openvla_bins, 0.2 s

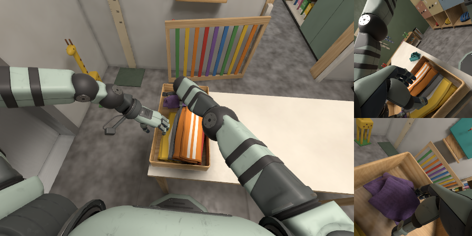R 25 -91 833, -1 64 77, 8 -77 64, 81, tips 13 -11 103, 18 89 104, 3 90 105, -11 90 102. L -77 48 571, 7 52 85, -99 -6 12, 46, tips 13 -10 105, 17 -69 105, 3 -69 105, -10 -69 102. Base. Head 5 58. Camera 687, 0 -53 -85

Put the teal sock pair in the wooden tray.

128 126 125 128 128 128 255 128 128 128 128 128 128 128 128 128 128 128 128 128 128 128 128 128 128 147 128 128 128 128 128 128 128 128 128 128 128 128 128 128 128 128 128
